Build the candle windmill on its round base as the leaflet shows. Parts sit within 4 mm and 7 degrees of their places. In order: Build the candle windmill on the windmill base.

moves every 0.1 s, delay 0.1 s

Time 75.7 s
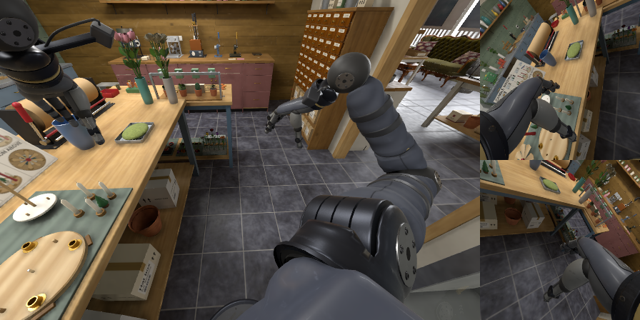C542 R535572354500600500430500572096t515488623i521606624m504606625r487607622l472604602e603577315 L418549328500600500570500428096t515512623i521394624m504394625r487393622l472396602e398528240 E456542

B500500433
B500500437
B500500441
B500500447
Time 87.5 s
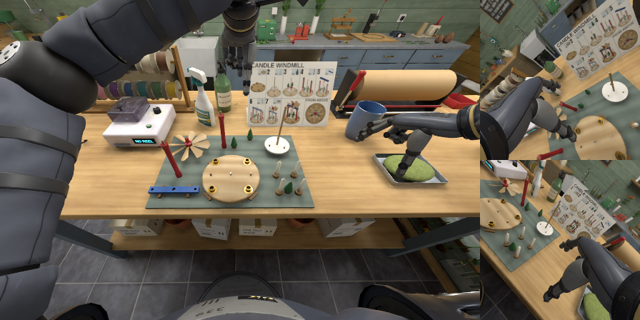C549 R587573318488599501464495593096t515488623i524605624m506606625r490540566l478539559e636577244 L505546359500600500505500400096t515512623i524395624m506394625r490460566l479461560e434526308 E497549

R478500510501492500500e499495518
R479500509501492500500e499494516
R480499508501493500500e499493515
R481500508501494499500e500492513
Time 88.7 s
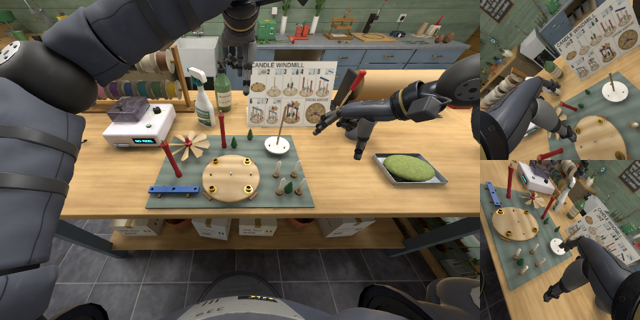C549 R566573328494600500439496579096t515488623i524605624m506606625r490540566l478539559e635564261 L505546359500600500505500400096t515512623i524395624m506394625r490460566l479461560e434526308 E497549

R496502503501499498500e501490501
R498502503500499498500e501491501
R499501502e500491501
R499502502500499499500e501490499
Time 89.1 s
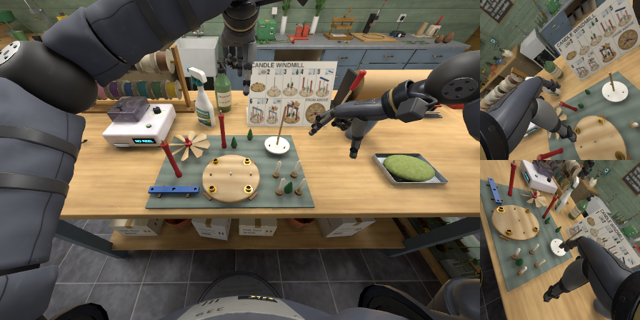C549 R564574330497600500437498578096t515488623i524605624m506606625r490540566l478539559e636559262 L505546359500600500505500400096t515512623i524395624m506394625r490460566l479461560e434526308 E497549

R500502502500499499500e501492499
R500501502500500499500e500494501
R500501501500500499500e500494501
R500501501e501494499
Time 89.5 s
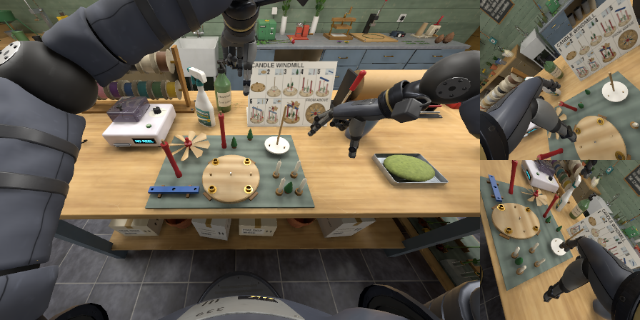C549 R564575330499600500436499577096t515488623i524605624m506606625r490540566l478539559e636556262 L505546359500600500505500400096t515512623i524395624m506394625r490460566l479461560e434526308 E497549

R501501501
R501500500500500499500
hold
R500500500
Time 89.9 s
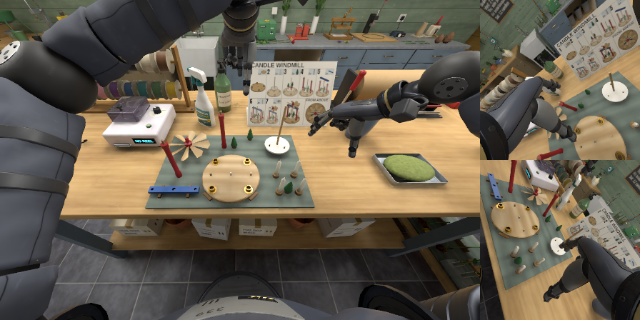C549 R565575331500600500436500577096t515488623i524605624m506606625r490540566l478539559e636554262 L505546359500600500505500400096t515512623i524395624m506394625r490460566l479461560e434526308 E497549

hold
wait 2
R497495508499503501500t500508501i500489501m500492500 L490501498500503500500t500492501i500511501m500508500
R494489518498506503500t500512501i500485501m500488500 L478502497500507500500t500488501i500515501m500512500
R488487531497508504500t500512501i500487500m500488500 L465503496500510500500t500488501i500514500m500512500
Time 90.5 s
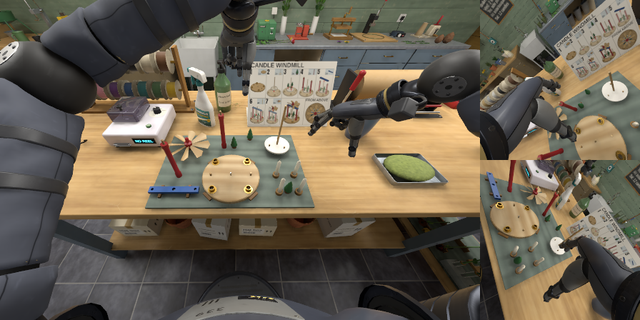C549 R564575332499600499438500578096t515489623i524603625m506605625r490540566l478539559e635554264 L503546359500600500503500400096t515511623i524397625m506395625r490460566l479461560e432526308 E497549

R484488542497510505500t500512500i500489500m500488500e482498539 L456504495500512500500t500488500i500511500m500512500
R482489548497512506500t500513500i500488500m500488500 L452505494500514499500t500487500i500512500m500512500
R481491548497514506500t500513500i500488500m500488500 L452506493499515500500t500487500i500513500m500512500
R480495547497515507500t500512500i500488500m501488500 L453506492499515500500t500488500i500511500m500512500
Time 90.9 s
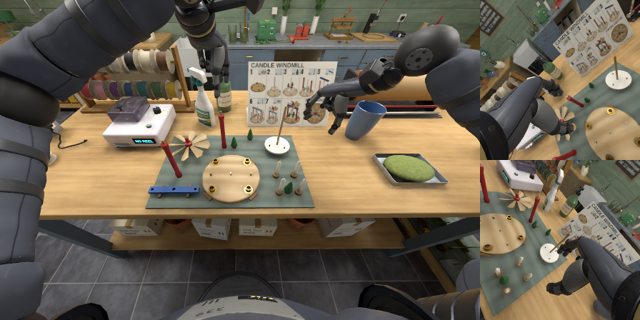C549 R558569349491599495450500587065t515506624i524585626m506588625r490540566l478539559e628554279 L486548357500600501485501401066t515494624i524415625m506412625r490460566l479461560e413532304 E497549

R479497546497515508500t500511500i500488500m501488500 L454505492500514500500t500490500i500505500m500511500e457515477
R477502545498515508500t500510500i500495500m500488500 L453505492500512500500t500497500i500503500m500505500e461513475
R477505541499514507500t500508500i500495500m500495500 L453506492500510500500t500498500m500504500e465513474
R483506530499511506500t500503500i500498500m500496500 L455507493500508500500i500502500
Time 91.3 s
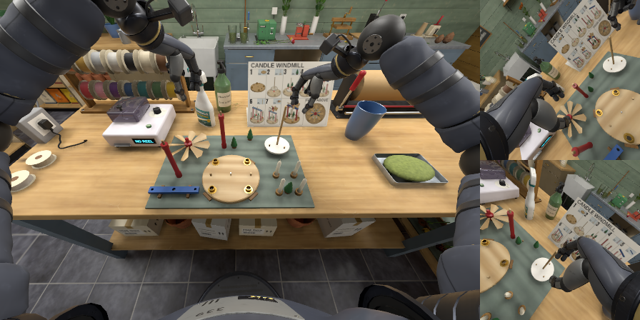C549 R548568369479597493470500595037t515520624i524571625m507573625r490540566l478539559e616554295 L465551353500600500465500406042t515482624i524425625m506425625r490460566l479461560e394539295 E497549

R490506518500508504500t500499500i500499500m500499500 L459507495499507500500t501489498i499506499m500506498r500500498l500500498
R497506507500505502500t500506499i499496499m500495499r500500499l500501499 L471506496499505500500t500497500i500502500m500501500r500500499l500500499
R501504502t500502500i500499500m500499500r500499500l500501500 L483504498i500499500r499500500
R501501500501501501500t500506499i500497499m500497499r500500499 L492502499t499504501r500500501l500500501
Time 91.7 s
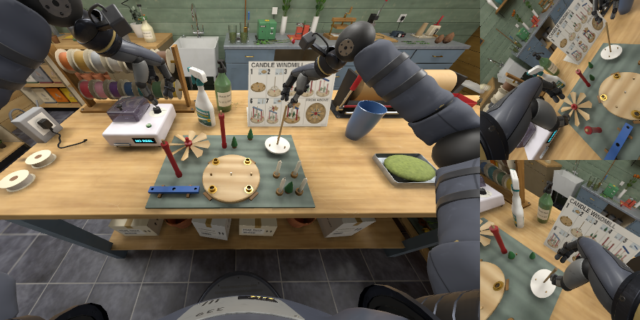C549 R543571378472596495482501598030t515523624i524569625m506569625r490540566l478539559e610555300 L448553351501600500455500411031t516476624i523430625m506429624r490460565l479461559e383545285 E497549

Rt500499500i500502500m500501500r500500501 L496501500
L499500500500501500500
hold
L500500500
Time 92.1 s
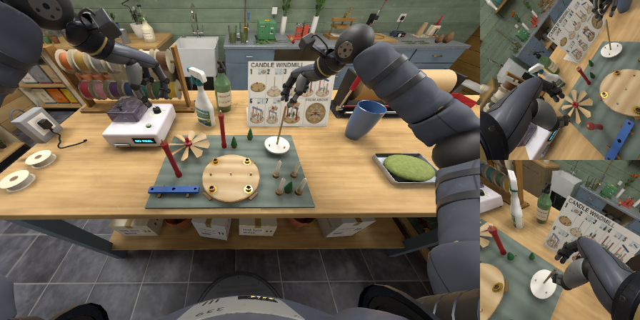C549 R543571379471596496483500599027t515526624i523568625m506568625r490540566l478540559e610555300 L445554351500600500454500411037t515480625i524427625m506427625r490460566l479461560e381545283 E497549

hold
R501502500t500503500i500497500m500497500r500500499
R501513501t500504500m500496500e502503498
R501526501499499500500i500496500m500496500e504508496
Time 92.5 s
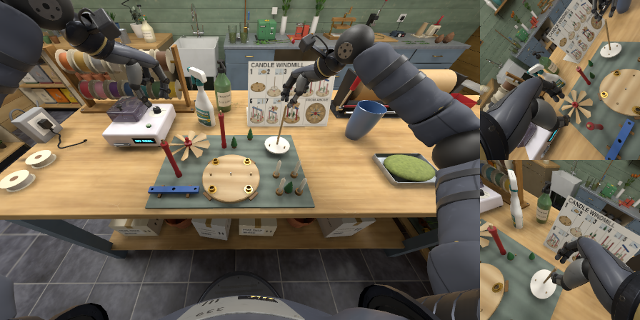C549 R543572379471596496483499599025t515527624i523568625m506567625r490540566l478540559e610556300 L445554351500600500454500411037t515480625i524427625m506427625r490460566l479461560e381546283 E497549

R501538500t500503500i500496500m500496500e505513495
R500546500t500503500m500496500
R500548500t500503500i500496500m500496500
R500546500t500503500i500496500m500496500
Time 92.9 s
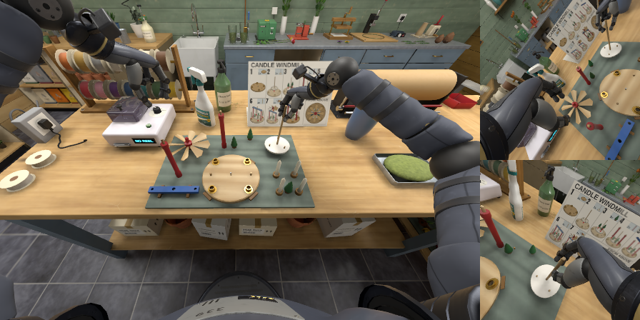C549 R543589379471596494482500598016t515531624i523563625m506562625r490540566l478540559e612561298 L445554351500600500454500411037t515480625i524427625m506427625r490460566l479461560e381545283 E497549

R500535500t500503500i500496500m500496500
R500524500t500503500i500496500m500496500
R500513500t500503500i500496500m500495500
R500506499t500503500i500496500m500495500
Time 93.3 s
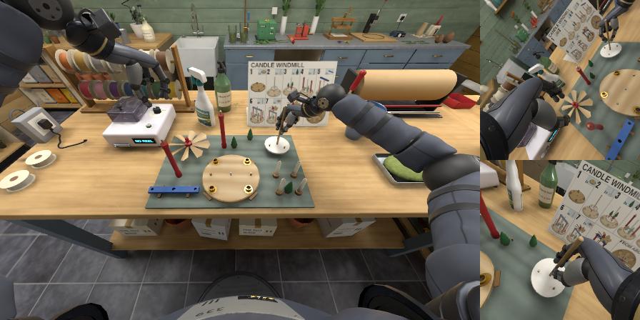C549 R543603379471596494482501598008t515534624i523558625m506557625r490540566l478540559e613568296 L445554351500600500454500411037t515480625i524427625m506427625r490460566l479461560e381545283 E497549

Rt500503500i500496500m500495500
R500500500t500503500i500496500m500496500
Ri500495500
Ri500500499m500499499
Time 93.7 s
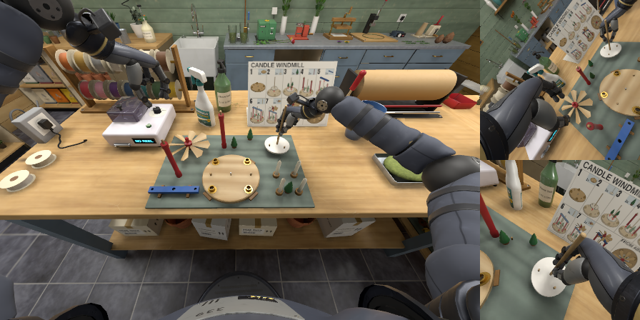C549 R543604379471596495483500598002t515536624i524554626m507552626r490540566l478540559e613569296 L445554351500600500454500411037t515480625i524427625m506427625r490460566l479461560e381545283 E497549

Rt500504498i500500499r500500498l501500498
Rt500506498i500499499m500497498r500500497
R500495499t500505499m499496499l500500497
R500489499i499497500r500500497
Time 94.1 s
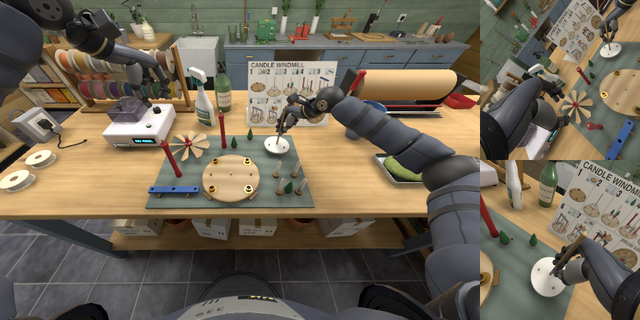C549 R543604379471596494483500598001t516537624i524554625m507553625r490540564l479540558e613569296 L445554351500600500454500411037t515480625i524427625m506427625r490460566l479461560e381545283 E497549

R500486500
R500486500
R500491500
R500496500
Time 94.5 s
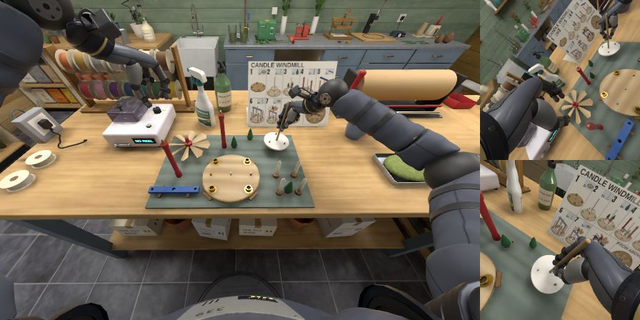C549 R543599379471596495483500598000t515539624i524554626m506549624r490540561l478540556e613567296 L445554351500600500454500411037t515480625i524427625m506427625r490460566l479461560e381545283 E497549

Rt500504499r500501499l501501499
hold
hold
R493495495
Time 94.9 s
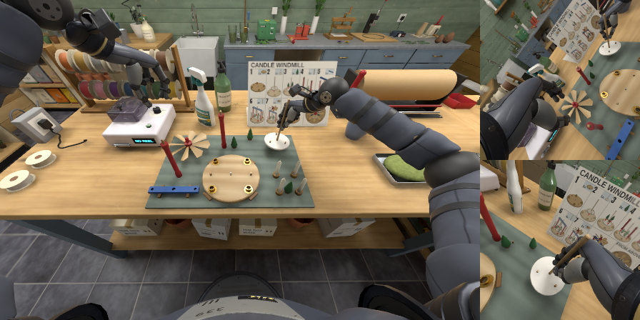C549 R543598379471596495483500598000t515539624i524554626m506549624r490541561l479541555e613567296 L445554351500600500454500411037t515480625i524427625m506427625r490460566l479461560e381545283 E497549

R486490489
R475487480501499499500e498493503
R466488472e496493505
R461489468501499499500
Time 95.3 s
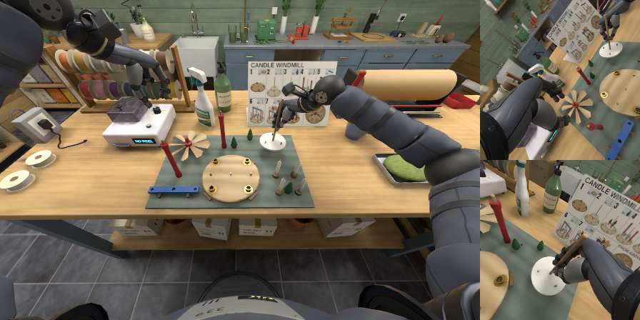C549 R535594372472596495482500598000t515539624i524554626m506549624r490541561l479541555e612565297 L445554351500600500454500411037t515480625i524427625m506427625r490460566l479461560e381546283 E497549

R459491468
R458492468500498499500
R459494467
R459496467500498500500
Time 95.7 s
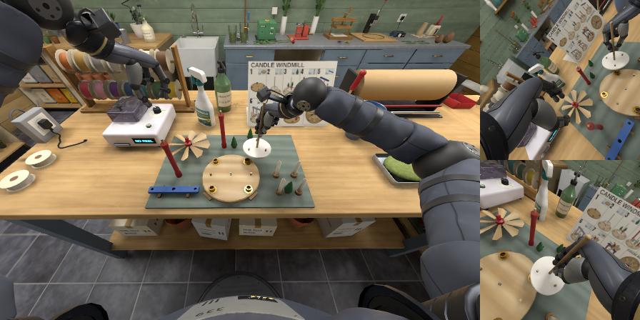C549 R517590358473596496480499598000t515539624i524554626m506549624r490541561l479541555e607564301 L445554351500600500454500411037t515480625i524427625m506427625r490460566l479461560e381545283 E497549

R460498466501498499500e478497515
R461500465501498499500e476497515
R463502467501498499500e473499515
R473505476501498499500
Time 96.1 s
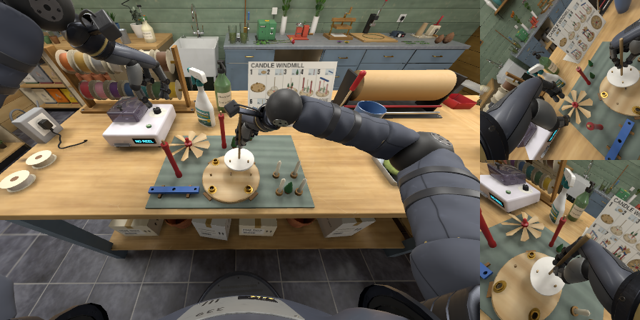C549 R500590343474597496477498597000t515539624i524554626m506549624r490541561l479541555e598564308 L445555351500600500454500411037t515480625i524427625m506427625r490460566l479461560e381546283 E497549

R484507486
R494508494500499500500
R499508498
R501505500
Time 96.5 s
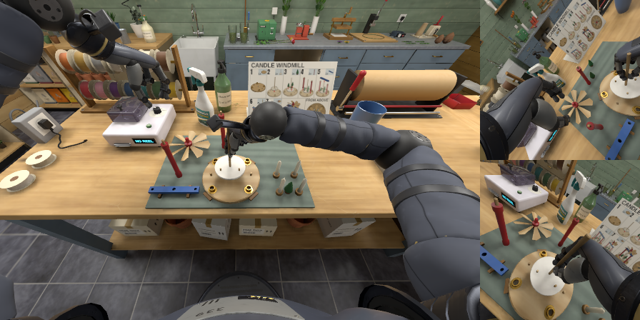C549 R494593338475597497476497597000t515539624i524554626m506549624r490541561l479541555e591565311 L445554351500600500454500411037t515480625i524427625m506427625r490460566l479461560e381546283 E497549

hold
R500500500
R500500500
hold
hold
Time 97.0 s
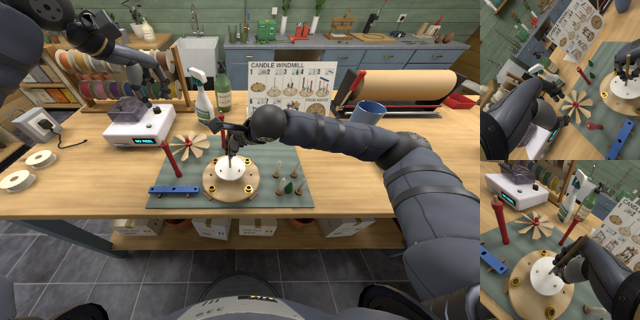C549 R494595338475597497476497597000t515539624i524554626m506549624r490541561l479541555e591566311 L445554351500600500454500411037t515480625i524427625m506427625r490460566l479461560e381546283 E497549

R500501500500500499500
hold
R499503500499501499500
R500504499
R500504499500500500500
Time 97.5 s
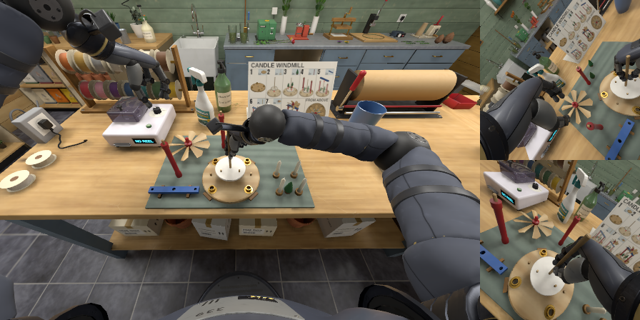C549 R494595338477597496476498597000t515539624i524554626m506549624r490541561l479541555e591566311 L445554351500600500454500411037t515480625i524427625m506427625r490460566l479461560e381546283 E497549

R501503500
hold
hold
hold
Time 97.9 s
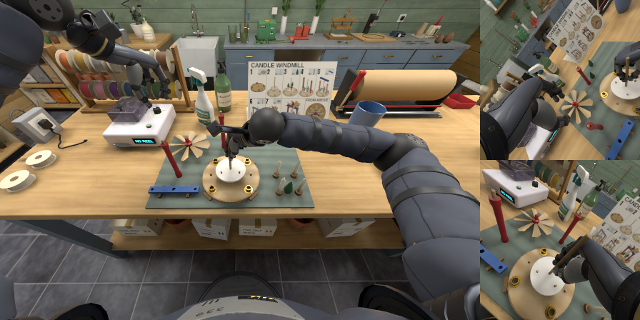C549 R494597338477597496476498597000t515539624i524554626m506549624r490541561l479541555e591567311 L445554351500600500454500411037t515480625i524427625m506427625r490460566l479461560e381546283 E497549

R500504500
R501508500
R501507500
hold
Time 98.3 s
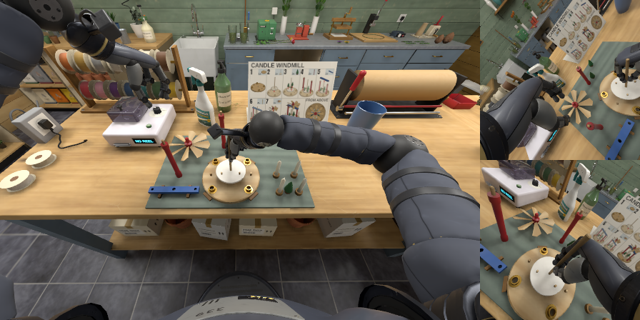C549 R494599338477597496476498597000t515539624i524554626m506549624r490541561l479541555e591568310 L445554351500600500454500411037t515480625i524427625m506427625r490460566l479461560e381546283 E497549

hold
R500500500
hold
hold
hold
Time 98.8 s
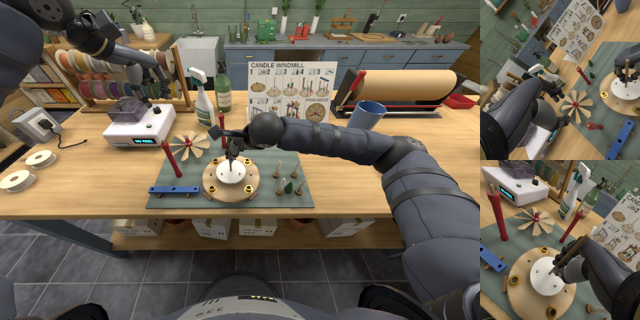C549 R494599338477597496476498597000t515539624i524554626m506549624r490541561l479541555e591568310 L445554351500600500454500411037t515480625i524427625m506427625r490460566l479461560e381546283 E497549

Rt500498500i500502500m501505501r500500501l500499501
Rt500488501i501513501m501516502r500500502l500500502
Rt500482501i502517500m501524502r499500504l500500503
Rt500484500i500516499m500520500
Ri499509499m500510499r500500502
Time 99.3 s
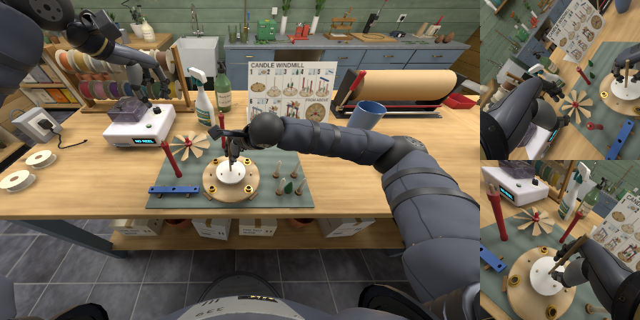C549 R494599338477597496476498597025t515526625i525567626m507567626r490541564l479540557e591568310 L445554351500600500454500411037t515480625i524427625m506427625r490460566l479461560e381546283 E497549

Rr500500502l500499501
hold
Rr500499501
Rl501499501
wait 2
R500498500
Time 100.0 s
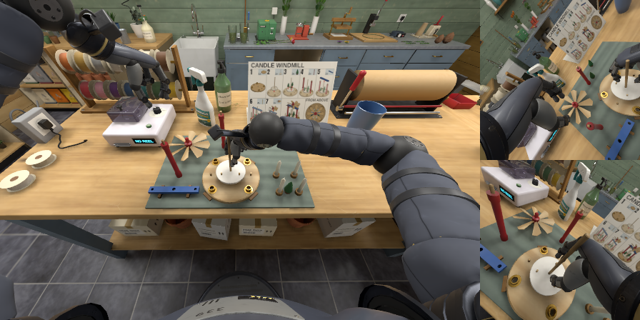C549 R494599338477597496476498597037t515520624i524573626m507573625r490540566l479539560e591568310 L445554351500600500454500411037t515480625i524427625m506427625r490460566l479461560e381546283 E497549

R500489500
R500479500
R501476500
R502478502
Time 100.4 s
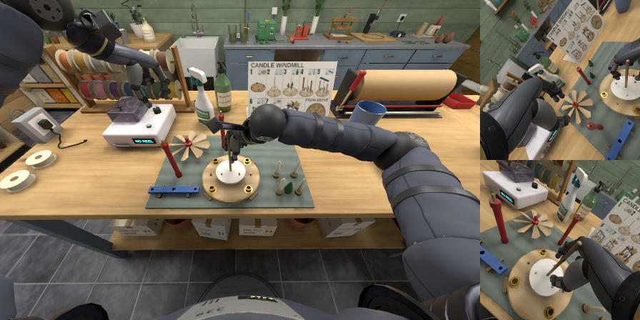C549 R494593338476597496476498597037t515520624i524573626m507573625r490540566l479539560e591566311 L445554351500600500454500411037t515480625i524427625m506427625r490460566l479461560e381546283 E497549

R509488509500499498500
R516497517500499497500e511492496
R522506528501498496500
R524511536501497494500
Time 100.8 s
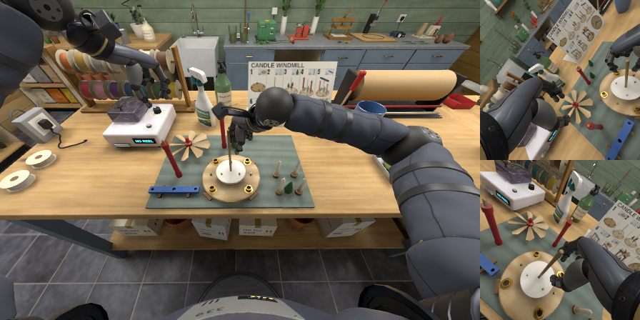C549 R499589344480598496475499597037t515520624i524573626m507573625r490540566l479539560e593562311 L445554351500600500454500411037t515480625i524427625m506427625r490460566l479461560e381546283 E497549

R518517541501497493500
R509520543502497492500
R497522543502497492500
R487522542502497493500
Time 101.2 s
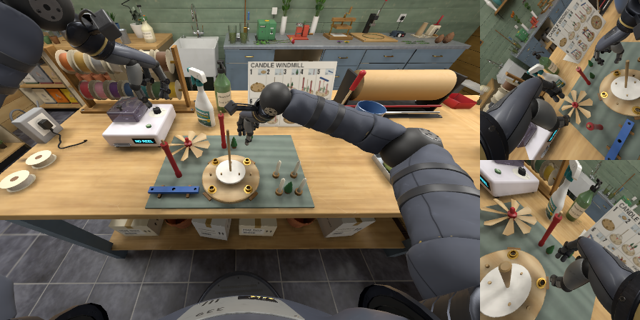C549 R506597362491600497470500595037t515520624i524573626m507573625r490540566l479539560e593563310 L445554351500600500454500411037t515480625i524427625m506427625r490460566l479461560e381546283 E497549

R479522540502498495500e465501513
R476520536502499496500
R481515525502499497500
R487511514502499498500
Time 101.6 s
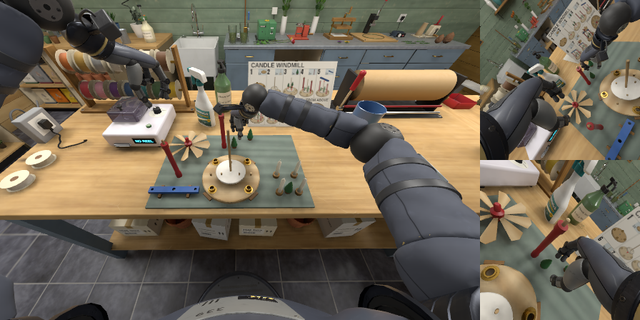C549 R498606378499600498467501594037t515520624i524573626m507573625r490540566l479539560e579564315 L445554351500600500454500411037t515480625i524427625m506427625r490460566l479461560e381546283 E497549

R493507506
R498504502
hold
hold
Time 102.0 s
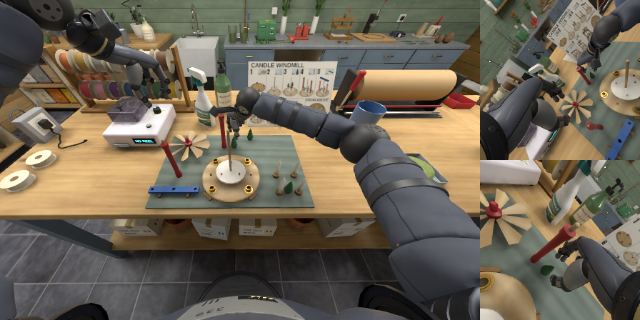C549 R495609381500600500466500594037t515520624i524573626m507573625r490540566l479539560e573565317 L445554351500600500454500411037t515480625i524427625m506427625r490460566l479461560e381546283 E497549

R499500500
hold
R500501500t500504500i500495500m500496500
R500508500t500505500m500495500
R499517501500499499500i500494500m500495500
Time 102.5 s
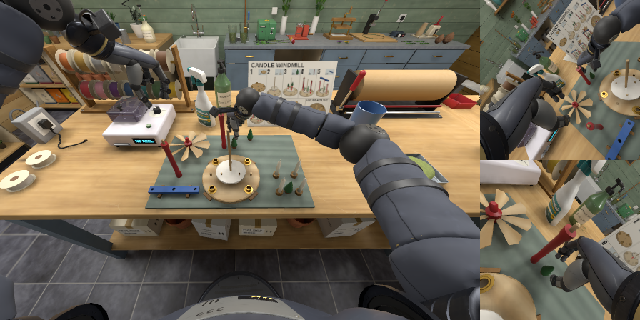C549 R495609381500600500467500594036t515521624i524572626m507572625r490540566l479539560e573565317 L445554351500600500454500411037t515480625i524427625m506427625r490460566l479461560e381546283 E497549

R499523501t500504500i500494500m500495500
R499523500500500500500t500504500i500494500m500495500
R500518499t500504500i500494500m500495500
R500511499t500504500i500494500m500495500
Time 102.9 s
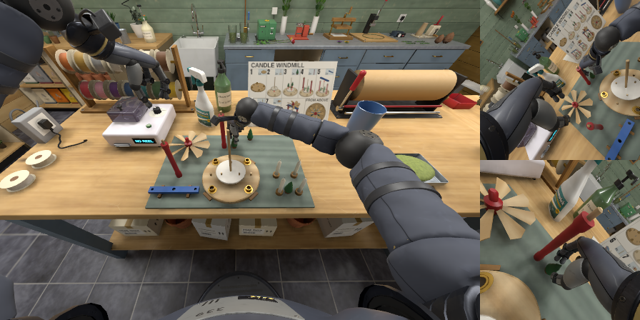C549 R495618382500600500466500594023t515527624i524564626m507565625r490540566l479539560e572570316 L445554351500600500454500411037t515480625i524427625m506427625r490460566l479461560e381546283 E497549

R500505500t500504500i500494500m500495500
R500502500t500501500i500498500m500499500
Rt501505499i499498499m500499499r500501498l500501498
R500501499r500500497l500500498
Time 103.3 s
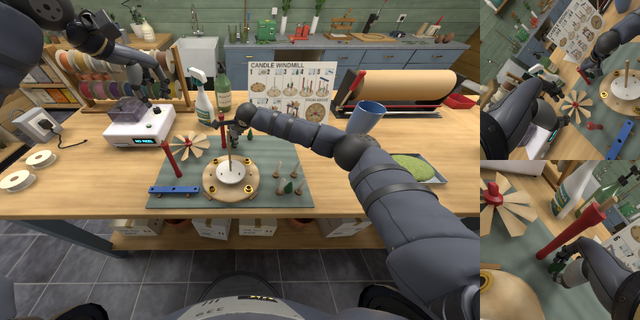C549 R495621382500600500466500594018t515528625i524561626m507562626r490540566l479539560e572571316 L445554351500600500454500411037t515480625i524427625m506427625r490460566l479461560e381546283 E497549

R500497499l500500497
R500492500r500500497l500500498
R500489500
R500489500
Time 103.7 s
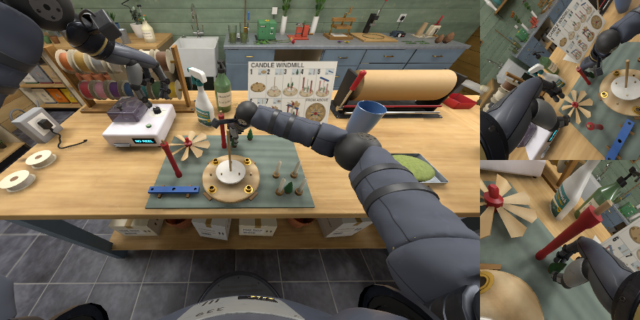C549 R495619382500600500466500594018t515528625i524561626m507563625r490540562l479539556e572571316 L445554351500600500454500411037t515480625i524427625m506427625r490460566l479461560e381546283 E497549

R501492500t500504499r500501499l500501499
hold
R500499500
hold
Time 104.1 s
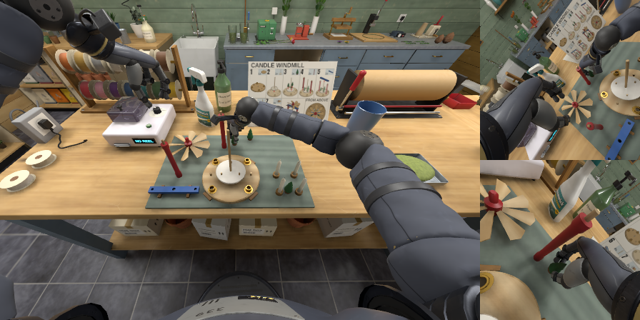C549 R495616382500600500466500594018t515528625i524561626m507563625r490541561l478540555e572569316 L445554351500600500454500411037t515480625i524427625m506427625r490460566l479461560e381546283 E497549

hold
hold
R502494499500496500500
R505486497500491500500
R512477492500487500500e520487498
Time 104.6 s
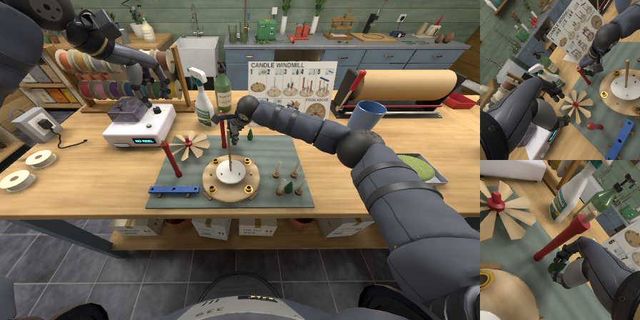C549 R496614381500600500462500592018t515528625i524561626m507563625r490541561l478540555e573569316 L445554351500600500454500411037t515480625i524427625m506427625r490460566l479461560e382546283 E497549

R517471487500483500500e528485495
R514474482500482501500e526490494
R507481479500482501500e521493494
R500488477499481500500e513496496
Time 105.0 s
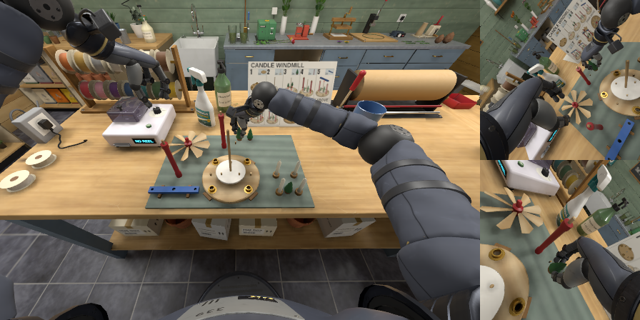C549 R501603375500600500440499580018t515528625i524561626m507563625r490541561l478540555e583564314 L445554351500600500454500411037t515480625i524427625m506427625r490460566l479461560e381546283 E497549

R495492475499481500500
R491496469499482500500
R489499464499482500500
R487502460499481500500
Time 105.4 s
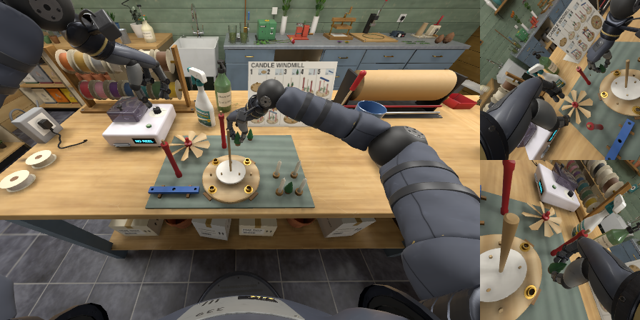C549 R498600362500600500420500560018t515528625i524561626m507563625r490541561l478540555e588563312 L445554351500600500454500411037t515480625i524427625m506427625r490460566l479461560e381546283 E497549

R485506459499482500500
R489508471500485500500
R494509486500488500500
R498509496499493500500
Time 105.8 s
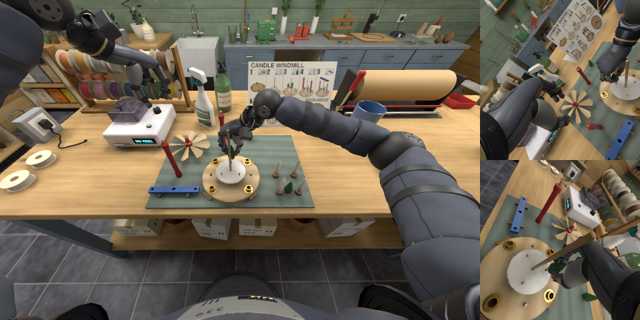C549 R493603348500600500408500538018t515528625i524561626m507563625r490541561l478540555e589566312 L445554351500600500454500411037t515480625i524427625m506427625r490460566l479461560e381546283 E497549

R500508499
R500505500
R500502500
R500501500
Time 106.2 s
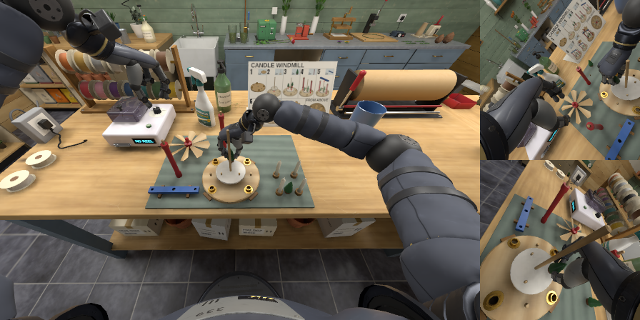C549 R493606348500600499406500535018t515528625i524561626m507563625r490541561l478540555e589568311 L445554351500600500454500411037t515480625i524427625m506427625r490460566l479461560e381546283 E497549

hold
hold
hold
R500499499500500501500
R500500499
